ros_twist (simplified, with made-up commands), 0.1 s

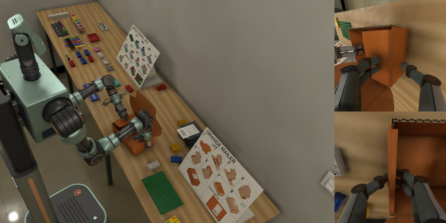R 495 -178 798, 6 5 -100, 0 100 5, 3, tips 0 -10 144, 12 11 145, -12 9 146. L 498 48 841, 2 -63 -78, 9 77 -63, 45, tips 0 32 145, 12 -29 146, -12 -31 146. Base. Camera -194 -1079 2158, 49 53 -69, 77 -63 6

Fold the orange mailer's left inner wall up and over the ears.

right_twist: {linear: {x: 0.000, y: 0.000, z: 0.000}, angular: {x: 0.00, y: 0.00, z: 0.00}}
right_gripper: {position: 0.000}
right_thumb: {thumb_x: 0.000, thumb_y: 0.000, thumb_z: 0.000}
right_index: {index_x: 0.000, index_y: 0.000, index_z: 0.000}
right_middle: {middle_x: 0.000, middle_y: 0.000, middle_z: 0.000}
left_twist: {linear: {x: 0.001, y: -0.026, z: -0.007}, angular: {x: 0.00, y: 0.00, z: 0.00}}
left_gripper: {position: 0.047}
left_thumb: {thumb_x: 0.000, thumb_y: 0.000, thumb_z: 0.000}
left_index: {index_x: 0.000, index_y: 0.000, index_z: 0.000}
left_middle: {middle_x: 0.000, middle_y: 0.000, middle_z: 0.000}
cmd_vel: {linear: {x: 0.000, y: 0.000}, angular: {z: 0.00}}
